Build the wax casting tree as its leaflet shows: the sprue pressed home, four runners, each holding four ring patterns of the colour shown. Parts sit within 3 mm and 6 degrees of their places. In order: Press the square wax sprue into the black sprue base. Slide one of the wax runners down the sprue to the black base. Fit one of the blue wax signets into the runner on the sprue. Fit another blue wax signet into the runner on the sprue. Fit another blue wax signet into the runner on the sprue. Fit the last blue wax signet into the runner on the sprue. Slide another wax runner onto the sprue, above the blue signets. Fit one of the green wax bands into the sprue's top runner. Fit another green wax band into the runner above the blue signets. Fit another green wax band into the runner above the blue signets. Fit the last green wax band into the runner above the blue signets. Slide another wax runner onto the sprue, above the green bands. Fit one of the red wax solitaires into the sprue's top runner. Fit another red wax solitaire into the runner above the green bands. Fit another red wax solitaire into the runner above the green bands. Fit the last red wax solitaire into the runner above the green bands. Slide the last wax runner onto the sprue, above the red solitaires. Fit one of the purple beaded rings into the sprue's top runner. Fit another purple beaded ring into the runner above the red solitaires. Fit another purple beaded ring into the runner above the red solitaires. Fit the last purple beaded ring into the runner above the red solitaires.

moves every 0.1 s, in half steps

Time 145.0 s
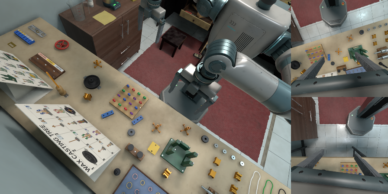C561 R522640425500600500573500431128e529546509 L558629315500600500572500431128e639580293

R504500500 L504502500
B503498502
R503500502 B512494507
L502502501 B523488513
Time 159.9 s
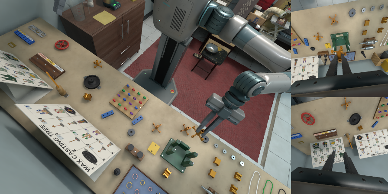C561 R405617422463575445560475424035e429565547 L579644286471587459581500442015e680599343

R496476536481506489500e497560534
R503478531480504486500
R508482525480502486500
R510486519480500486500e491570513
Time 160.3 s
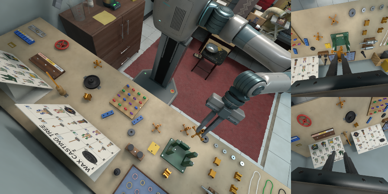C561 R405613426467571438556462426035e428580554 L579644286471587459581500442015e680599342

R514490512482498487500e502528513
R515496504483496486500e507504511
R516502500485494487500e500512500
R512512495488494490500e480558483
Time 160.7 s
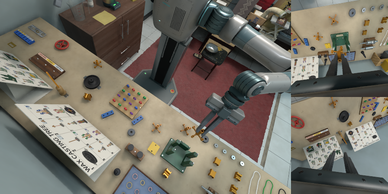C561 R407611425474567431554451432035e429586557 L579644286471587459581500442015e680599342

R506526490491494489500e463588463
R500540482495492490500e454612446
R496552473499492492500e446632428
R496560465502492494500e440648407
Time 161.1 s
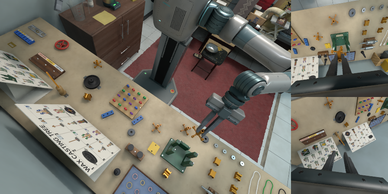C561 R407616421480566428554446435035e426594554 L579644286471587459581500442015e680599342

R498564456507492495500e440644394
R500568450510490498500e445626385
R504564446513490500500e451596385
R508562441514490502500e457572387
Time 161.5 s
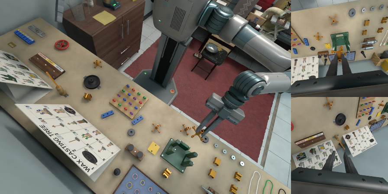C561 R406626413485570430556448436035e419610542 L579644286471587459581500442015e680599342

R511558441515488504500e461552388
R514554441516488506500e464536391
R515548442516486509500e468528389
R517542443518486510500e471518392
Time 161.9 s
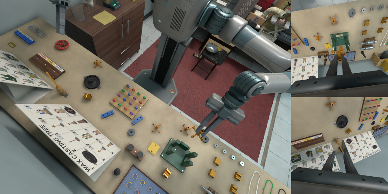C561 R408635403488575436561455435035e414616528 L579644286471587459581500442015e680599342

R517538443518486513500e474510394
R517532446517488514500e477500397
R517526449517488514500e480494399
R516522453515488516500e484488408
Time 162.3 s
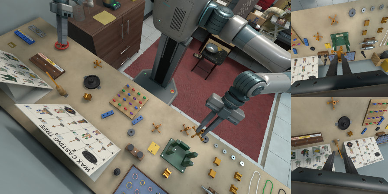C561 R410641394487581442569465436035e410615515 L579644286471587459581500442015e680599343

R513518456515488516500e487482407
R510514461517490517500e489478412
R509510465517490517500e492478414
R506506468514490517500e495480420
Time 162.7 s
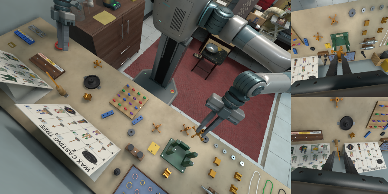C561 R412643387483584449575478438035e408611503 L579644286471587459581500442015e680599343

R505504473513492516500e497476426
R502502476513494516500e497476432
R500500482511494515500e499476439
R500498484510494513500e500478448
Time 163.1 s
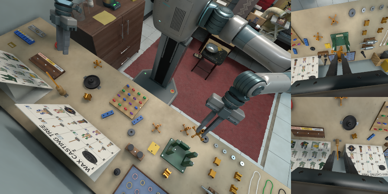C561 R412644382478586455579489440035e408607495 L579644286471587459581500442015e680599343

R500498487508496512500e501480449
R501500490508496512500e501482456
R499498492
R498498493505498507500
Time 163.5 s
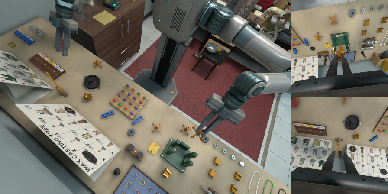C561 R412643380473587458581497442035e408603491 L579644286471587459581500442015e680599343

R498498496503498505500
hold
hold
hold
